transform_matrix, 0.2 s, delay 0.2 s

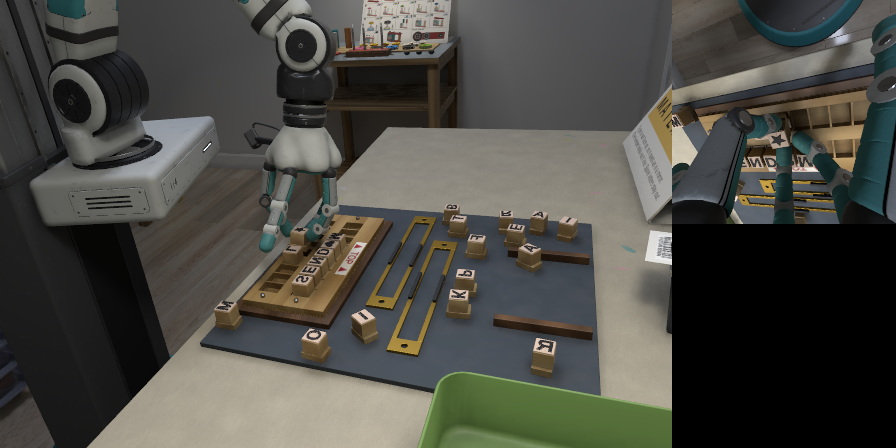R 381 -138 59, -13 -17 -98, 99 7 -15, 20, tips 0 -18 146, 108 -35 133, 10 14 146, -11 16 147, -111 -36 131. Base. Camera 523 -822 408, -12 89 -45, 99 8 -10
matrix: -0.092 0.987 -0.133 0.381 0.983 0.069 -0.168 -0.138 -0.157 -0.146 -0.977 0.059; gripper: 0.020; thumb: 0.000 -0.018 0.146; index: 0.108 -0.035 0.133; middle: 0.010 0.014 0.146; ring: -0.011 0.016 0.147; little: -0.111 -0.036 0.131
base: 0.000 0.000 0.000

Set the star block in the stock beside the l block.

matrix: -0.090 0.988 -0.127 0.384 0.984 0.068 -0.167 -0.137 -0.157 -0.140 -0.978 0.052; gripper: 0.018; thumb: 0.000 -0.017 0.146; ring: -0.011 0.014 0.146
